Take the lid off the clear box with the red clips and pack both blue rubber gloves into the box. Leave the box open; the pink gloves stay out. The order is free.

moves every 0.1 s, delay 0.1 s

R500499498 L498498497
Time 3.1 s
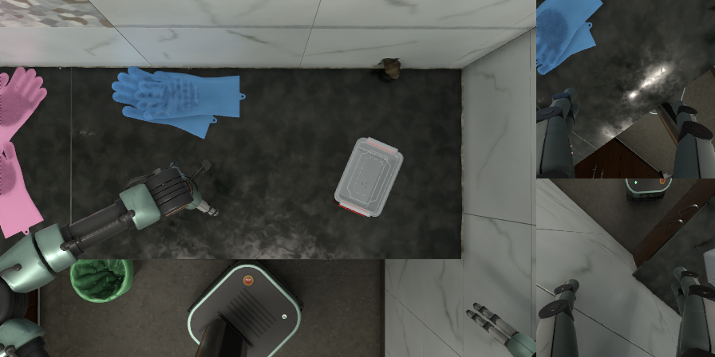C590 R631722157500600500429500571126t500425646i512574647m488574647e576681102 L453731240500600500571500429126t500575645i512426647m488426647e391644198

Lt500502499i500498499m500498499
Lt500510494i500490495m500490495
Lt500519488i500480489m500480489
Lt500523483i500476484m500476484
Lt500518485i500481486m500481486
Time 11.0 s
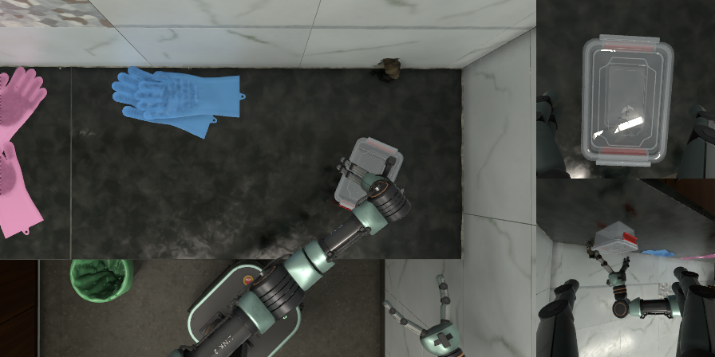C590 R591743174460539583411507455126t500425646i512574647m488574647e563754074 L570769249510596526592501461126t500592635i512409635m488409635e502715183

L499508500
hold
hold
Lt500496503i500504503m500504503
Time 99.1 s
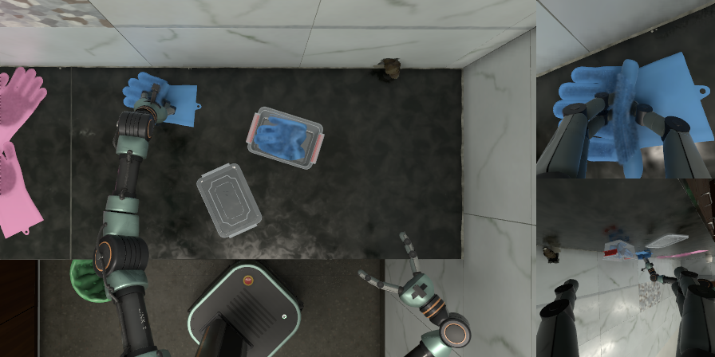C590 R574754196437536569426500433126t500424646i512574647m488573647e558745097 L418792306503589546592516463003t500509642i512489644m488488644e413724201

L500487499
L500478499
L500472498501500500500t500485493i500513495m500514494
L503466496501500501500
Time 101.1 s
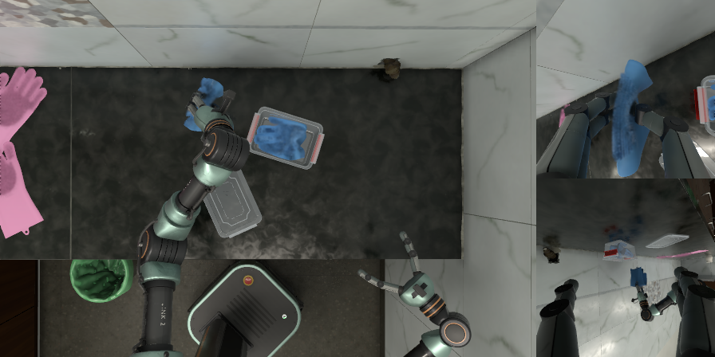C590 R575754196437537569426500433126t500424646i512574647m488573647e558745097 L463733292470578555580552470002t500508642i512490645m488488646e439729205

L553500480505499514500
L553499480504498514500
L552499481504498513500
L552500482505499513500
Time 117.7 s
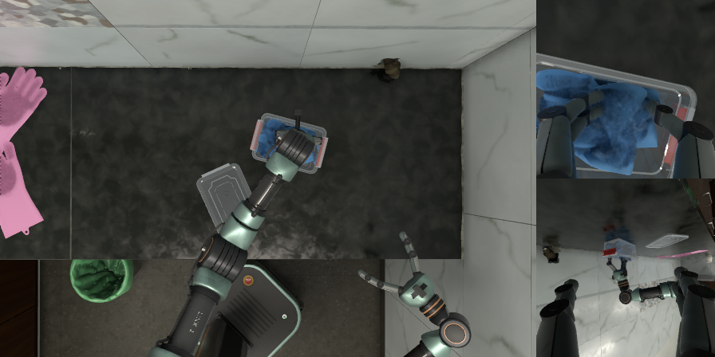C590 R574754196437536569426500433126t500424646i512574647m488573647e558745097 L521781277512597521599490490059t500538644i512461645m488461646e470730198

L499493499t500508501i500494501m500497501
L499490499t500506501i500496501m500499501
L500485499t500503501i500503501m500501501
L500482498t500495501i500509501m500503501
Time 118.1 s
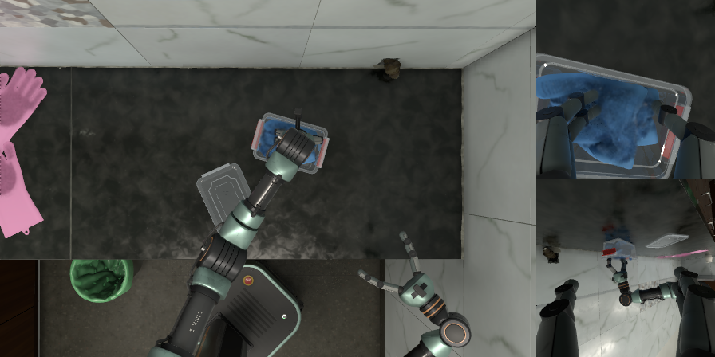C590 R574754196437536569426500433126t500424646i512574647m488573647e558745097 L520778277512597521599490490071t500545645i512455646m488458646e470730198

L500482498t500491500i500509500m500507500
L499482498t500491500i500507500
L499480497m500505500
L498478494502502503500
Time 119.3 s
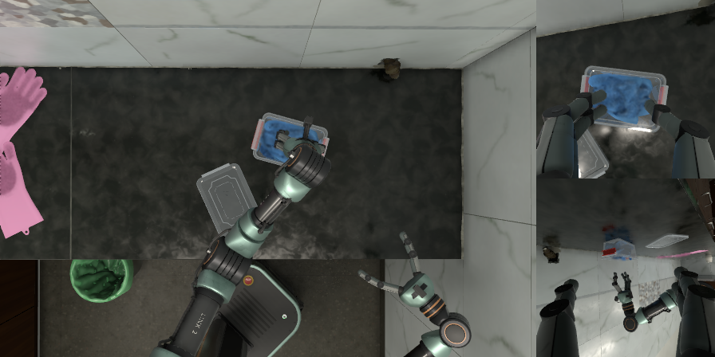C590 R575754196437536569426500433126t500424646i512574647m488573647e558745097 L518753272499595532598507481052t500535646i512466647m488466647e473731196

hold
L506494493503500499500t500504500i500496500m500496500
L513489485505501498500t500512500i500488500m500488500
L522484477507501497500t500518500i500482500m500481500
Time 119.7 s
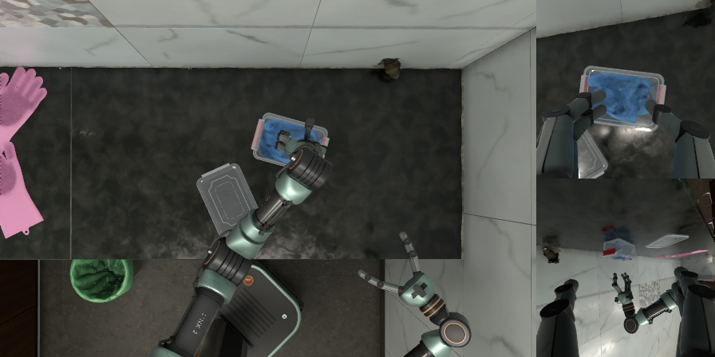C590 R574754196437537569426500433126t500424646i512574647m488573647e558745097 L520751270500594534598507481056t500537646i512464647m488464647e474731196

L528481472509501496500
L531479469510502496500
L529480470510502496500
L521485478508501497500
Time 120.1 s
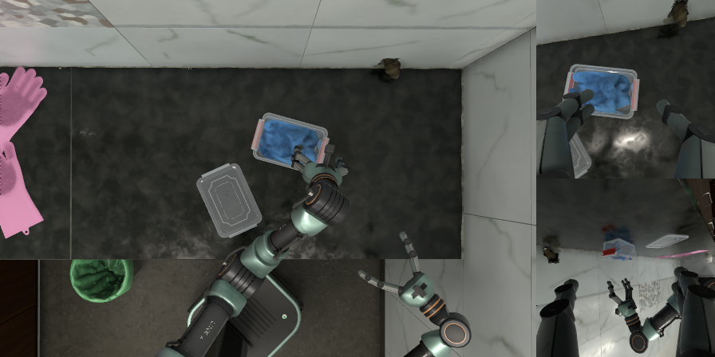C590 R575754196437536569426500433126t500424646i512574647m488573647e558745097 L532743259507588546598504479088t500553646i512448647m488447647e481737186

L514489485505500498500i500499500
L506494493502500499500
hold
hold
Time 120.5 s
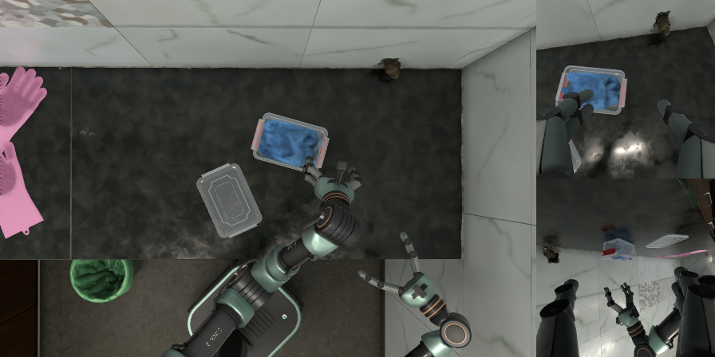C590 R575754196437536569426500433126t500424646i512574647m488573647e558745097 L538740254509585552598502479089t500553646i512447647m488447647e487738179

hold
hold
hold
hold
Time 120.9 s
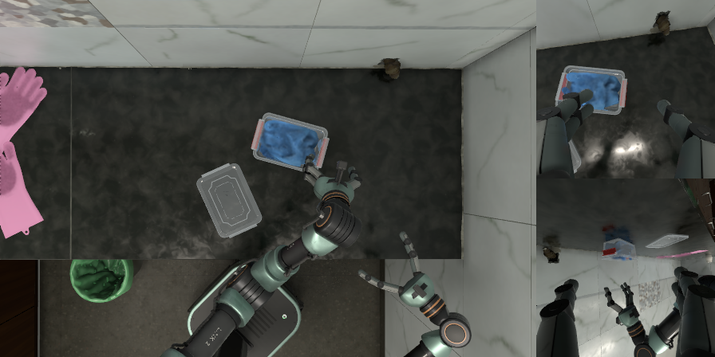C590 R575754196437536569426500433126t500424646i512574647m488573647e558745097 L537740254509585552598502479089t500554646i512447647m488447647e487738179

hold
hold
hold
hold
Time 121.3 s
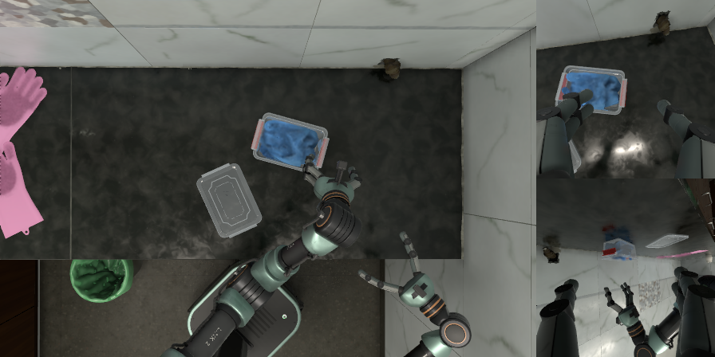C590 R575754196437536569426500433126t500424646i512574647m488573647e558745097 L537740254509585552598502479089t500554646i512447647m488447647e487738179

done
